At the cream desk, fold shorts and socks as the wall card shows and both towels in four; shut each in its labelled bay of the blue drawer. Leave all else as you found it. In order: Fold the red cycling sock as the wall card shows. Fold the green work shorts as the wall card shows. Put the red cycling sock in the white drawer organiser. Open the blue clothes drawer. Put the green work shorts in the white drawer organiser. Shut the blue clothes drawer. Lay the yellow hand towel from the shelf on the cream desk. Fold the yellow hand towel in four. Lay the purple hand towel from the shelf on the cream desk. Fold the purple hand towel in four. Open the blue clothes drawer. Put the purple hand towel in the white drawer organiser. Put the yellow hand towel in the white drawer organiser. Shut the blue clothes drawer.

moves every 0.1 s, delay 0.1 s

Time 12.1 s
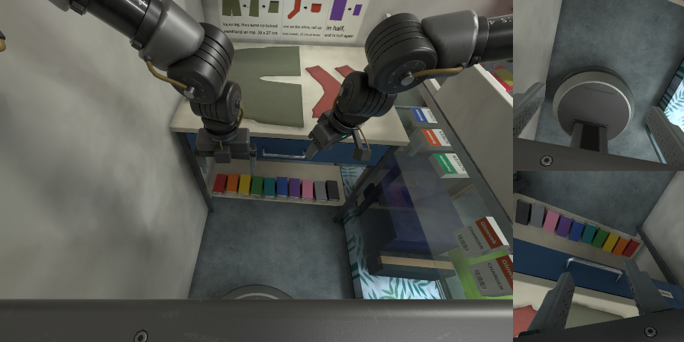C555 R544612346487597522414500450055e609523317 L485615333500600500600500499110e443499318 E500554

hold
hold
B502500494
B506500480
B511500462
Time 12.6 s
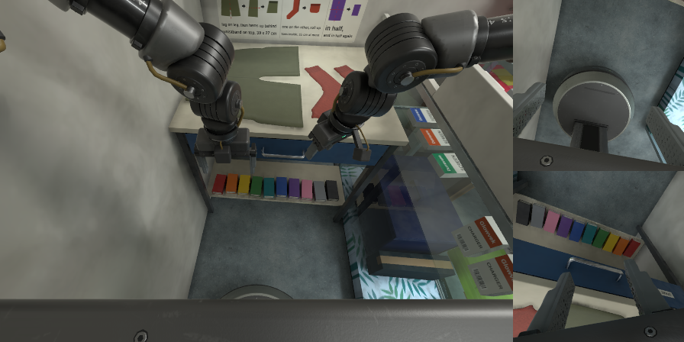C555 R545611346487597522414500450055e609524319 L485615333500600500600500499110e443500317 E500554

R503501501 L502500501 B515499447
L503500501 B519499436
B520499431
R500500499 L501500500 B521499429
B521499429
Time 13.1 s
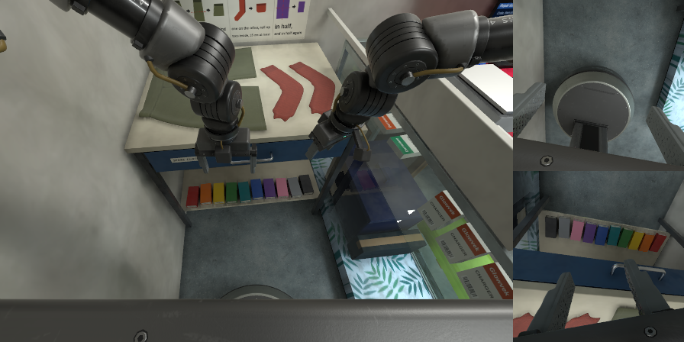C555 R545612346487597522414500450055e610524317 L485615333500600500600500499110e444500318 E500554

R500499499 B519499435
B515499446
B511499460
B507500477
R497499499 B505500493
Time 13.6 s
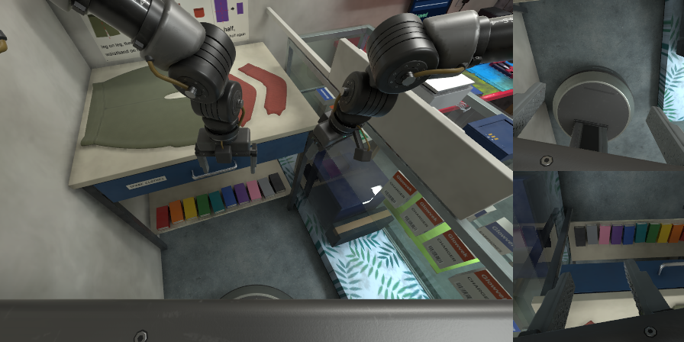C555 R545612346486597522414499450055e609524317 L485615333500600500600500499110e443500318 E500554

L497500499 B512500501
B525500502
B540500501
B551500500
B559500500
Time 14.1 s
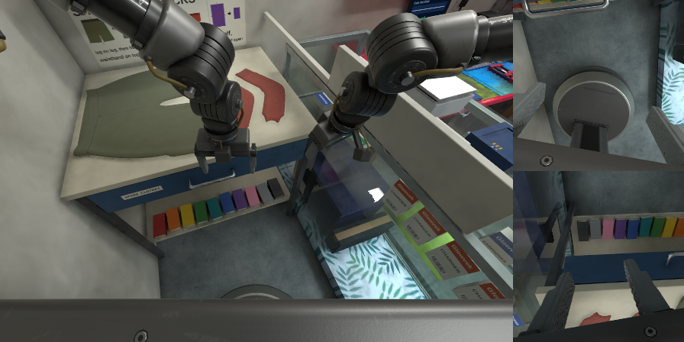C554 R545611346487597522414500450055e609524318 L485615333500600500600500499110e443500319 E500555

R499500501 B563500499
B564500500
B559500500
B552500500
B541500499
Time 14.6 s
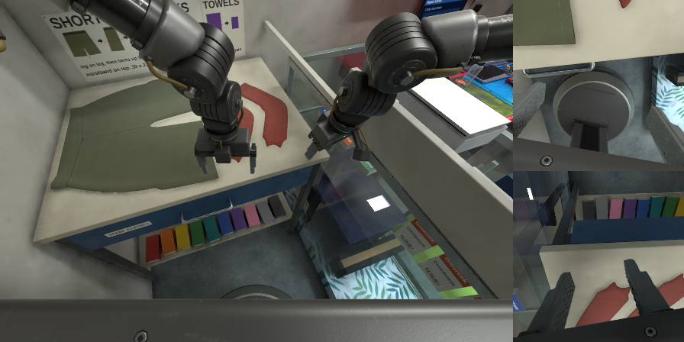C555 R544612345487597522414500450055e609523314 L485615333500600499600500499110e443499315 E500554

B528500500
B514500500
B508500507
B513500522
R499500500 B524501541
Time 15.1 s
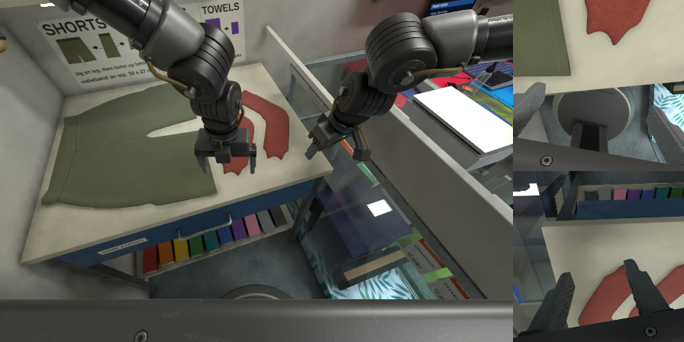C554 R544611346487596523414500450055e609524319 L485614334500600500600500499110e443500320 E500554

L497502504 B535501556
B542502565
R498501503 B544502568
B541502565
B537502557
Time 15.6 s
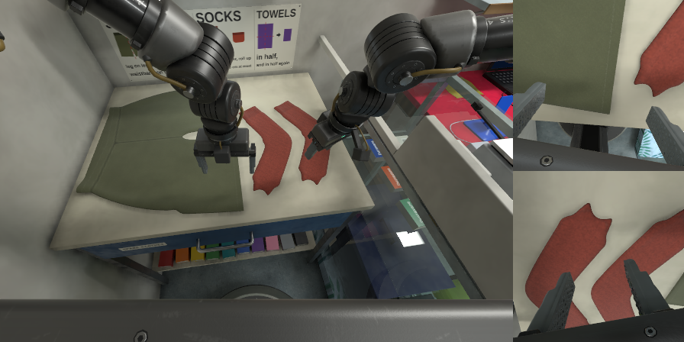C555 R544612346487597522414500450055e609524317 L485615333500600500600500499110e443499318 E500554

L500499498 B528501544
B516500525
hold
R503498495 L503498496
hold
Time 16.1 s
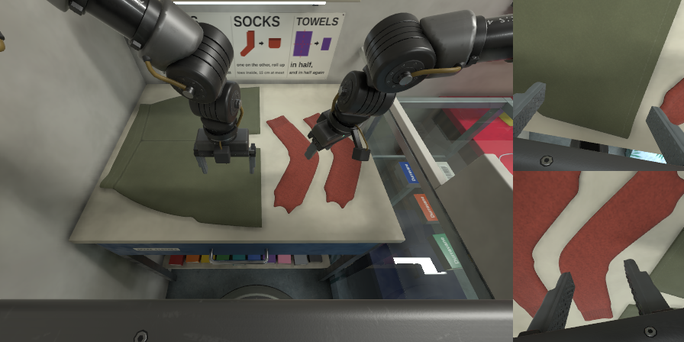C555 R544612346487597522414500450055e609524318 L485615333500600500600500499110e443500318 E500554

hold
hold
R499501502
hold
hold
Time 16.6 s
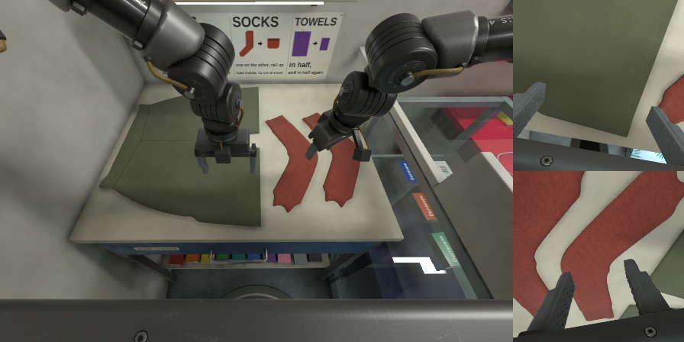C555 R545612346487597522414500450055e609524317 L485615333500600500600500499110e444500318 E500554

hold
hold
hold
Re498495499
Re494484497
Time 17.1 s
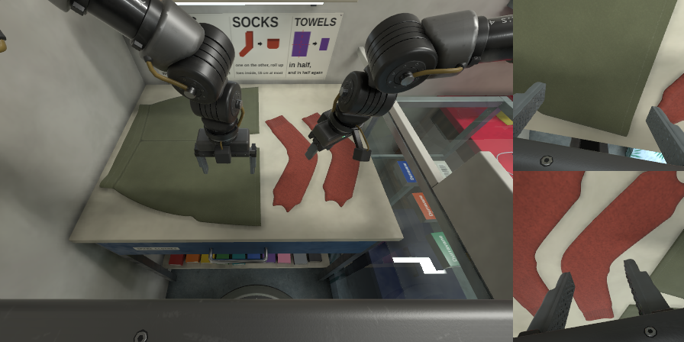C555 R544612346487597522414500450055e609523317 L485615333500600500600500499110e443500318 E500554

Re490475496
Re487471495
Re485471494
Re484472494
Re487480495
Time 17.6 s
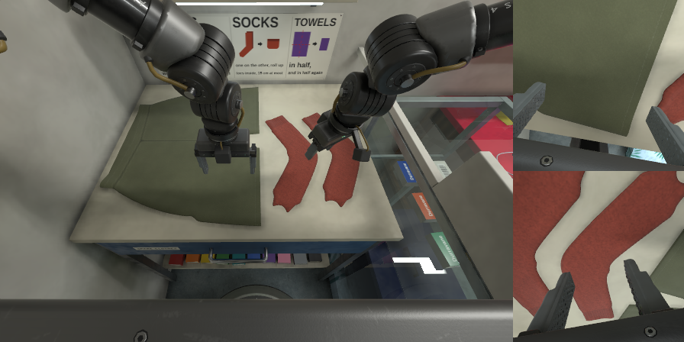C555 R545612346487597522414500450055e603510315 L485615333500600500600500499110e444500318 E500554

hold
hold
hold
hold
hold
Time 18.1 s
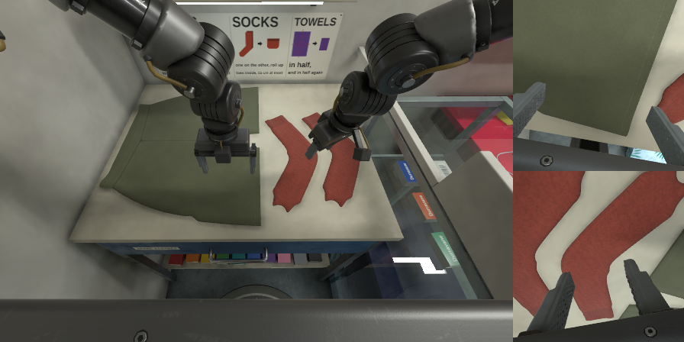C555 R544611346487597522414500450055e601507314 L485615333500600500600500499110e443500318 E500554

R505501512502500501493e511512502 L510501499499494498460
R510502524503500502500e522524502 L521502499498488496460
R515504531504500502500e527527501 L529503499497484495460
R516504531504500502500e521520499 L529503500497484495460
R515502530505501502500 L528502499498484495461
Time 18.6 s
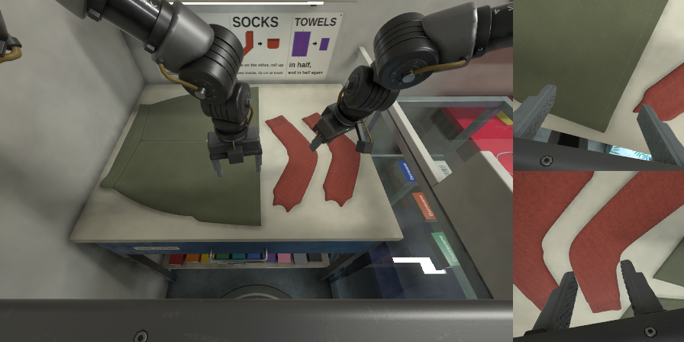C555 R549613356484595526414500449048e609516315 L495616333506600497598495518074e445503320 E500554

R513500529505501502500e515516498 L526502498498484495500
R514501530504500502500e515520499 L527502498498484495500
R515502530504500503500 L527503499497484495500
R515504531504500503500 L528503499497485495500
R513504531505500502500 L527503499497484495500
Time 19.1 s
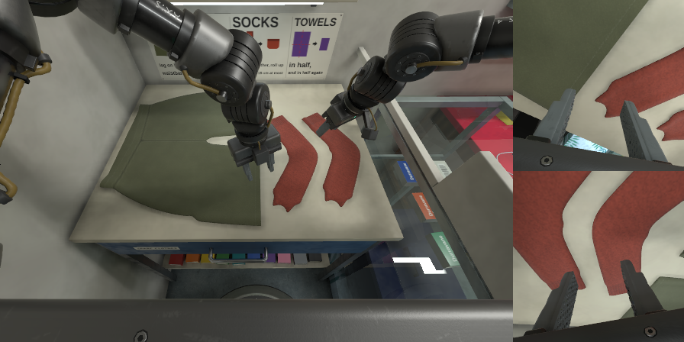C555 R557614371480592533413499450048e615524314 L508617332515599496589488544050e449509323 E500554

R511504530505500502500 L527503499498484495500
R510505530505501502500 L526503499498484495500
R509508531504501503500 L527504499498485495500
R507510530504500502500e495511506 L527504500497485495500
R504509524503500502500 L528504501496485494500
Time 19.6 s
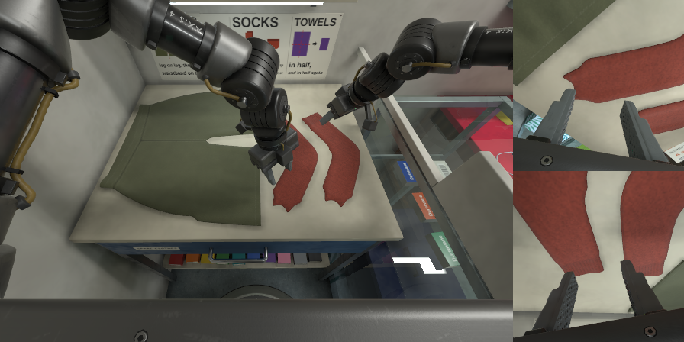C555 R562618388477589540413500450048e615531316 L523619332525597497571484569050e453516325 E500554

R501506518503500501500 L528503501495486494500
R500505514502500501500 L527502500494487494500
R501505513502500501500 L527502501494487494500
R501506513502500501500 L528502501494487494500
R500506513502500501500 L528502502494487494500
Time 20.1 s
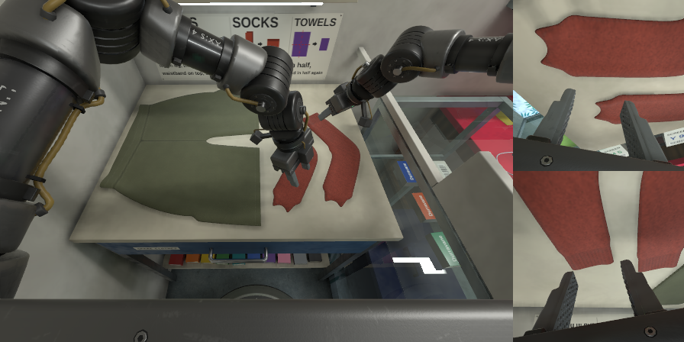C555 R563621394475587543413500450048e613535318 L536620332535594494553486583050e457524327 E500554

R500505513 L527502502494487494500
R500506513502500501500 L527502502494487494500
R499506513 L527504502493487494500
R499507513502500501500 L527505502493487494500
R499508512502500501500 L527508502494486494500
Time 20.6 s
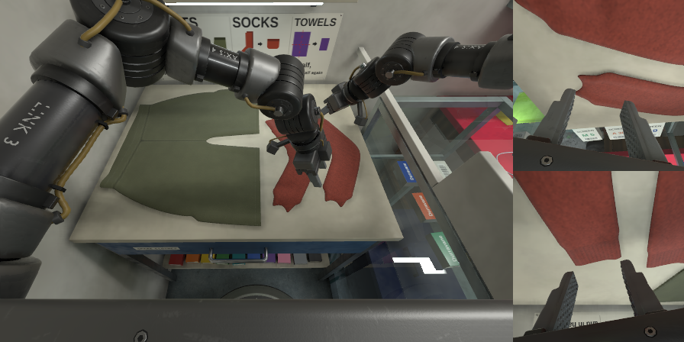C555 R563624401474586545413500450048e610539321 L549622333545589492532492594050e462534329 E500554

R498508512 L526509501494487494500
R498509511502501501500 L524513500494487494500
R497510510 L521515500494488495500
R496513510e490509505 L517517499496492497500
R495515510e486510507 L515517499499496498500e512513497
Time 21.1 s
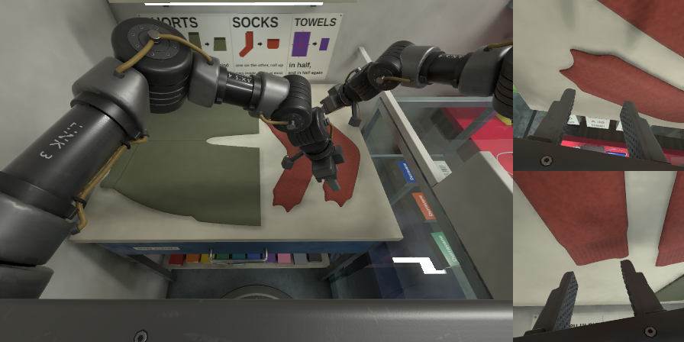C555 R561630407473584547413500451048e607544323 L561629333554584493511500599050e466545329 E500554

R494517510e486513507 L512518499e514511495
R495517509e487514506 L510517499e512512497
R496511505 L507511499
R498504502
hold
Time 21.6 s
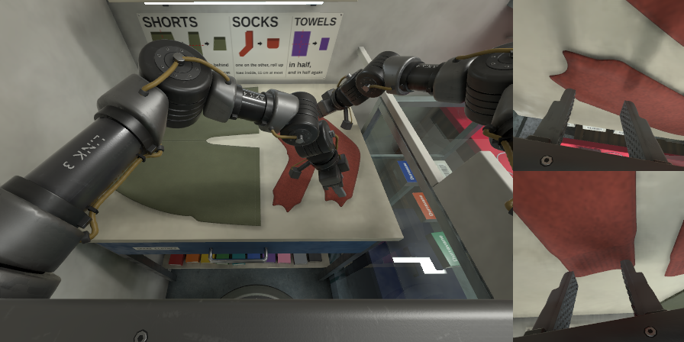C555 R559635410473584547413500451048e601549325 L565635333554584494511500599050e471550327 E500554

hold
hold
R500500500 L500501500
R497501500
R496502500 L501502499
R497502500 L501502499
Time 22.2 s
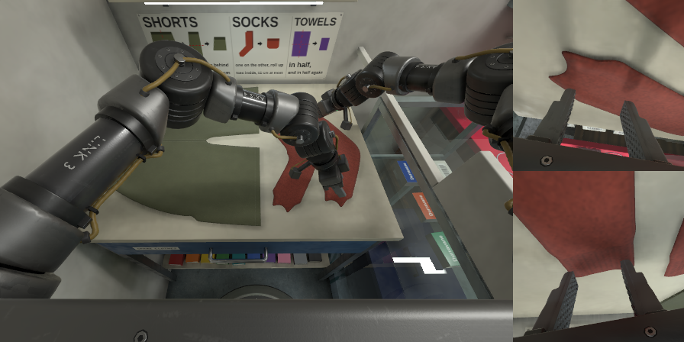C555 R558635410473584547413500451048e601549326 L565635333554584494511500599050e471550327 E500554

R499502501 L502503499
R499502501 L502502500
R499503501 L502502500
R499502501 L501502500
R499502501 L501502500
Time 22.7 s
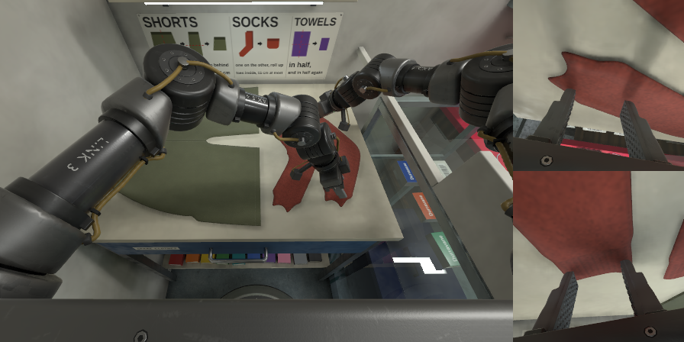C555 R558637410473584547413500451048e600550326 L566637332554584494511500599050e472551326 E500554

R499502501 L501502500
R499502501 L501502500
R499502501 L501502499
R499502501 L502502500
R499503501 L502502500
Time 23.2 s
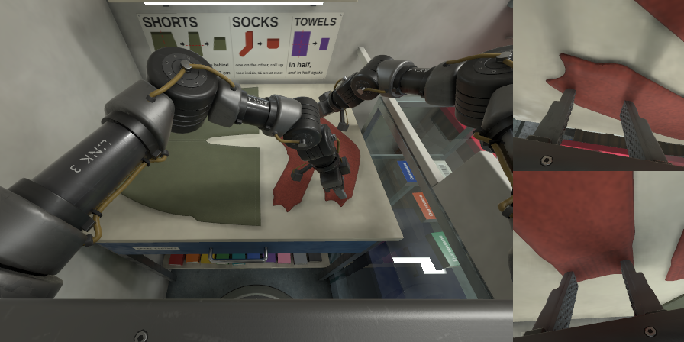C555 R558638411473584547413500451048e599551326 L567638332554584494511500599050e473552326 E500554

R499502501 L501502499
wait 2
R500500500 L500500500
hold
R500500500500500500490 L500501500500500500490
R500501501500500500490 L500501500500500500490
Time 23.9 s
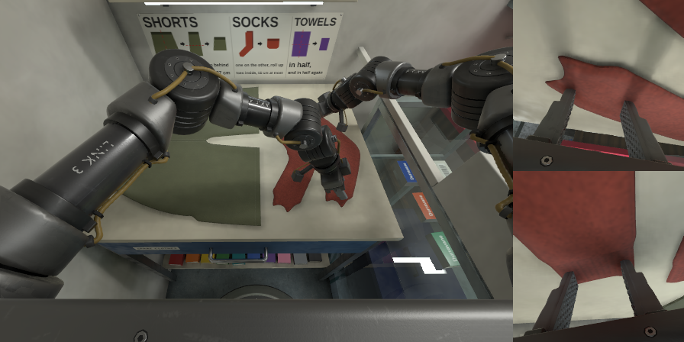C555 R557638411473584547413500451048e598552326 L567638332554584494511500599050e473552326 E500554

R499502501500500500490 L501501500500500500490
R499502501500500500490 L501502500500500501490
R499503501500500500490 L501502500500500501490
R500503501500500500490 L500502500500500500490
R500503501500500500490 L500502500500500500490
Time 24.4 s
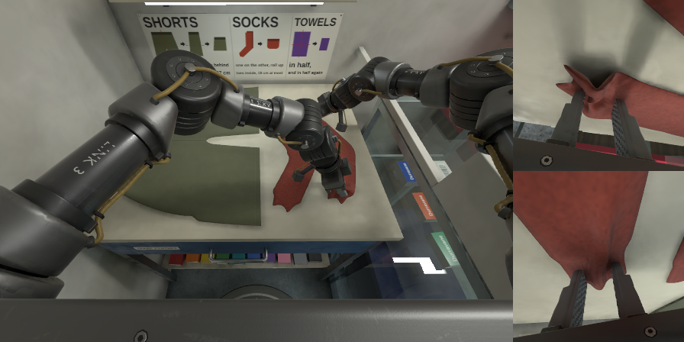C554 R557639412473584547413500451020e598553327 L567638333554584495511499599026e474553326 E500554

R500503501500500500490 L500503500499500500490
R500503501500500500491 L501503500499500500490
R500503501500500500495 L501503500500500500492
L500503500500500500495
L500503500
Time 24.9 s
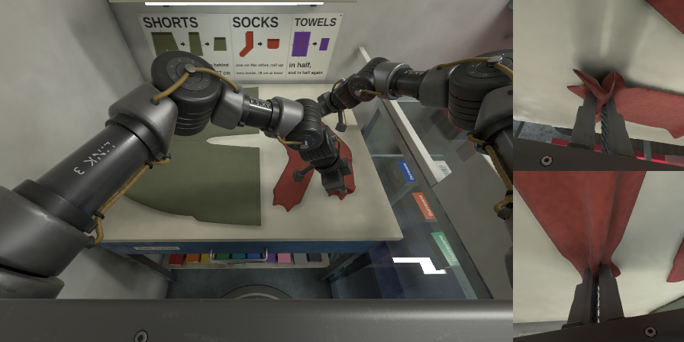C554 R557638412473584548413500451004e598553327 L568638333555584495511499599004e474553326 E500554

R500504501
hold
hold
L501504500
hold
hold
L500503500
hold
L500504500
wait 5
R500505501
hold
R500504501
hold
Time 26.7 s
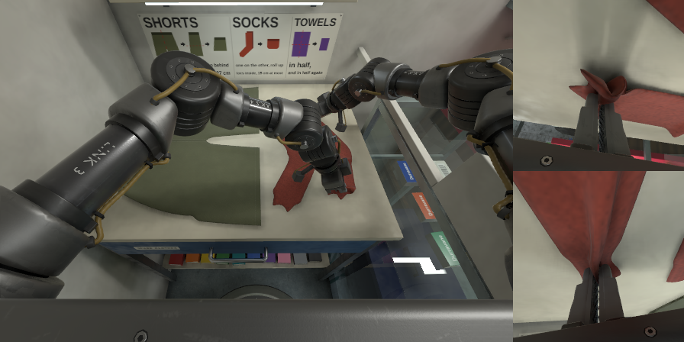C554 R557638413473584548413500451004e598553327 L568638333555583495511499599004e474553326 E500554

hold
hold
hold
hold
hold
hold
R500505501
hold
hold
R500504501 L501504500
hold
hold
L500504500
R500505501
hold
hold
R500504501
hold
hold
R500505501
hold
R500504500
hold
R500505501
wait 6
R500504500
hold
R500505501
hold
hold
hold
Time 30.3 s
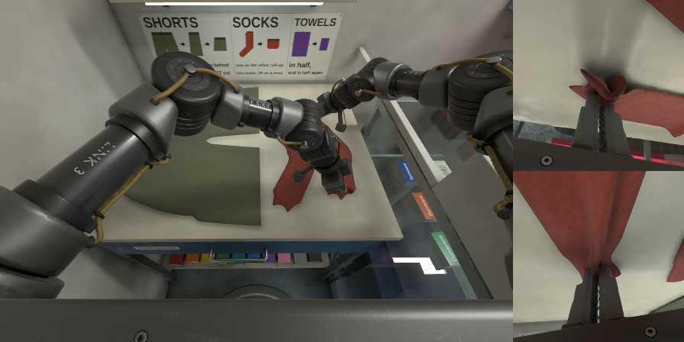C554 R557639413473584548413500451004e598553327 L568638333555583495511499599004e474553326 E500554

R499495500 L500495499
R498485499 L499485499
R498476499 L499476499
R497473498 L497473498
R496473498 L496474497
R494475498 L495475498
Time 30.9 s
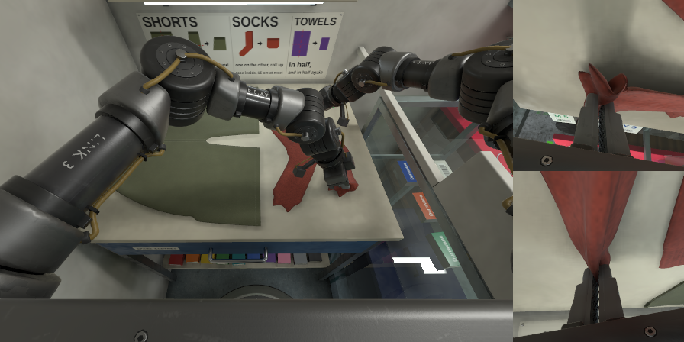C555 R556630412473584548413500451004e600546326 L567629332555584495511500599004e471545327 E500554

R492476498e499481499 L492476499
R489476498e496481500 L489476498
R486476497 L485476497
R484477497 L484477497
R484478497 L483478498
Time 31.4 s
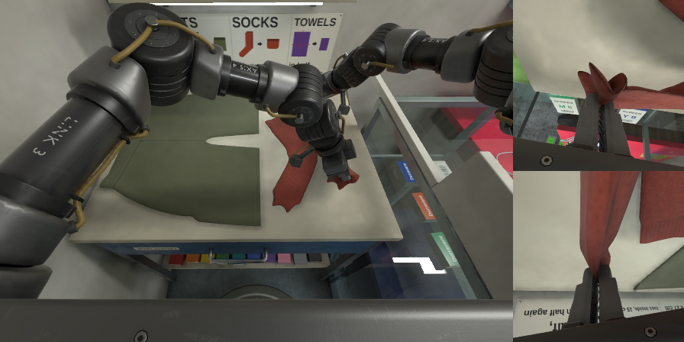C555 R551618410473584548413500451004e598538326 L562618331554584495510500599004e465536328 E500554

R486479498 L485479498
R491487498 L490486498
hold
hold
hold
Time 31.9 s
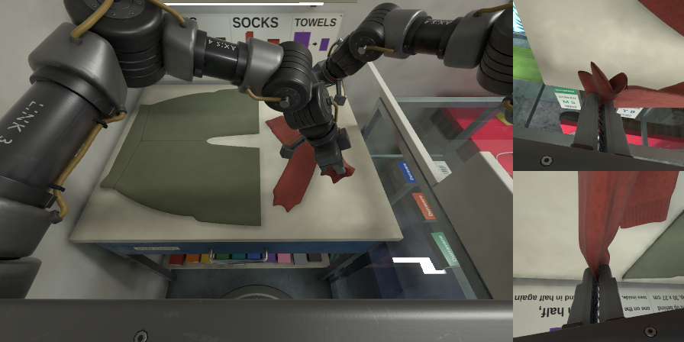C555 R547611409473584548413500451004e597534326 L557610330555584494510500599004e460532329 E500554

hold
hold
hold
hold
hold
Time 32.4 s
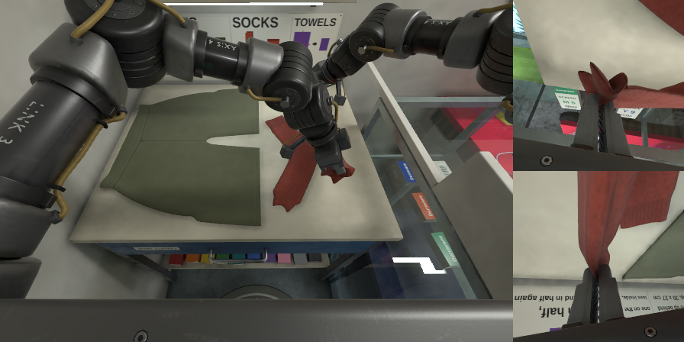C555 R546611409473584548413500451004e597534326 L557611330554584494511500599004e460532329 E500554

R491504499 L489505501
R481508498 L478509503
R474511498 L470511504
R475511499e483504505 L470511504
R477513498 L473513503
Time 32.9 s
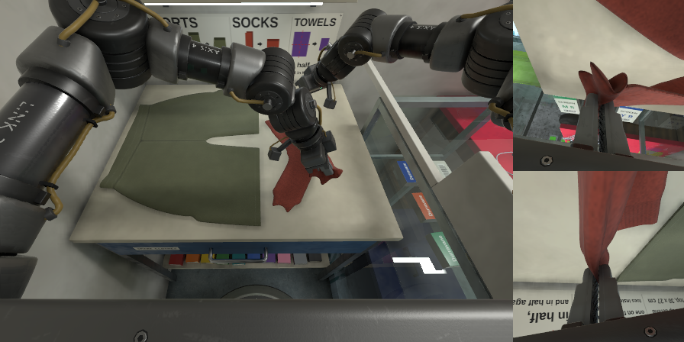C555 R537616409473584547413500451004e592537327 L546615332555584494511500599004e451534331 E500554

R479513497 L476514503
R482514497 L480514502
R486514499 L483514502
R488515499 L487515501
R490514499 L488515502500500501500
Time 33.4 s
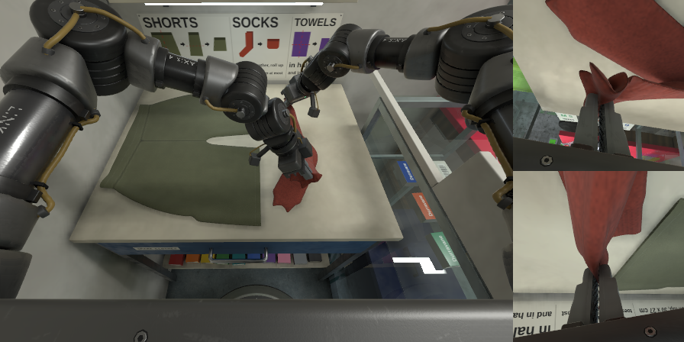C555 R529623408473584548413500451004e585541330 L537622333554584494511500599004e442538332 E500554

R490515498 L489516501
R491516499 L490516501
R491516499 L491516500
R491516500 L491516501e493509501
R493514499 L492514500e494507501
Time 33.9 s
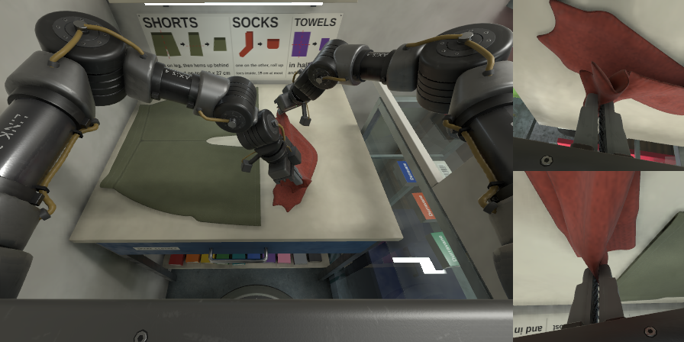C555 R525630408473584548413500451004e581547331 L532630333554584494511500599004e439543333 E500554

R495512499 L494512500e498506500
R496510500e494505501 L496510500
R496511500 L496511500
R496508501 L496509500
R496511499 L496510499
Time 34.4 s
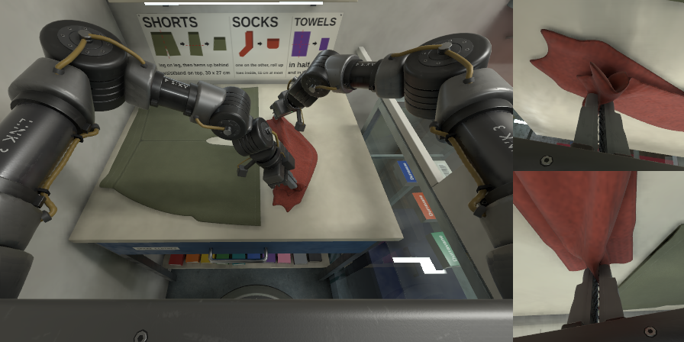C555 R523635408473584548413500451004e578550331 L530635334554584494511500599004e438546333 E500554

R498506500 L498506500
L499503500
R500500500
hold
hold
R500500500500500500540 L500500500500500500540
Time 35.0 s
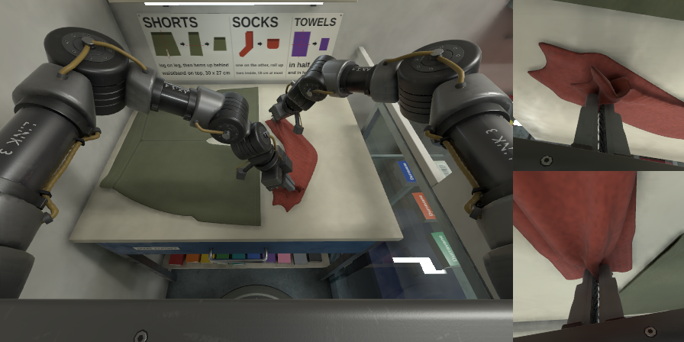C555 R522637408473584548413500451004e577552331 L529637333554584494511500599004e437548333 E500554

R500500500500500500540 L500500500500500500540
R500500500500500500540 L500500500500500500540
R500500500500500500534 L500500500500500500540
L500500500500500500532
hold
